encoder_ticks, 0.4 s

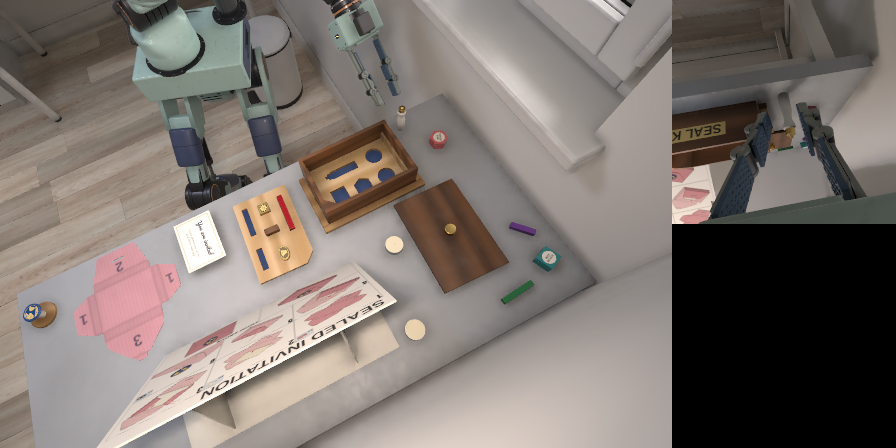R joints -36 52 67 124 73 -79 -48, 205 490 74, 61 35 -71, -50 86 0, 36. Torso joints 269. Base. Camera 810 380 748, -39 -5 -92, 10 99 -9
1637,2642,2805,3464,2881,1155,1501,36,269,0,0,2048

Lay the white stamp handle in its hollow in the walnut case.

1641,2681,2773,3438,2833,1168,1491,36,268,0,0,2048
